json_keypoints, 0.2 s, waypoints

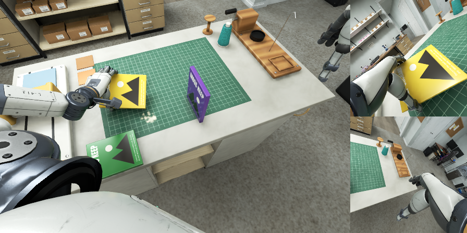R 492 -135 346, 0 0 -100, 100 0 0, 96, tips 15 -12 123, 21 106 124, 4 106 125, -13 107 122, -28 104 102. L 385 418 68, 35 11 -93, -87 -34 -37, 96, tips 16 26 116, 21 -119 116, 4 -119 118, -12 -118 115, -27 -108 99. Camera 101 28 592, 46 21 -86, 42 -91 0
{"right": {"points": [491.7, -134.7, 466.1, 433.7, -134.8, 346.1, 549.7, -134.7, 346.1], "thumb": [14.9, -12.0, 123.1], "index": [21.1, 105.6, 124.2], "middle": [3.9, 106.3, 125.3], "ring": [-12.5, 106.7, 121.6], "little": [-28.2, 104.4, 102.2]}, "left": {"points": [343.3, 404.7, 179.8, 334.8, 398.6, 46.9, 435.3, 438.0, 89.3], "thumb": [16.2, 26.0, 116.0], "index": [21.0, -119.1, 115.7], "middle": [3.8, -118.5, 117.9], "ring": [-12.2, -117.6, 115.3], "little": [-27.3, -108.3, 99.5]}}

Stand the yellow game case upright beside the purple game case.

{"right": {"points": [491.5, -134.6, 466.2, 433.5, -134.6, 346.2, 549.5, -134.6, 346.2]}, "left": {"points": [336.3, 385.7, 187.4, 338.2, 390.4, 54.2, 438.7, 414.3, 107.0], "thumb": [11.2, 10.0, 122.0], "index": [20.8, -103.6, 121.4], "middle": [4.5, -107.1, 120.9], "ring": [-11.8, -108.9, 118.3], "little": [-28.0, -110.7, 97.0]}}
